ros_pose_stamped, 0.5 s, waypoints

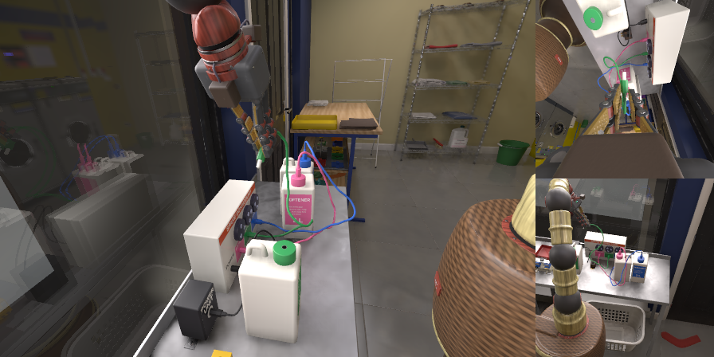R 591 156 391, 0 -52 -85, 100 0 0, 14. Camera 383 574 539, 39 -81 -44, -91 -41 -5
pose: {position: {x: 0.5909, y: 0.1560, z: 0.3906}, orientation: {x: 0.679, y: 0.682, z: -0.193, w: 0.191}}
gripper: {position: 0.0140}

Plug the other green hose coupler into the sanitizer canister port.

pose: {position: {x: 0.5481, y: 0.2072, z: 0.3570}, orientation: {x: 0.484, y: 0.734, z: -0.267, w: 0.395}}
gripper: {position: 0.0002}
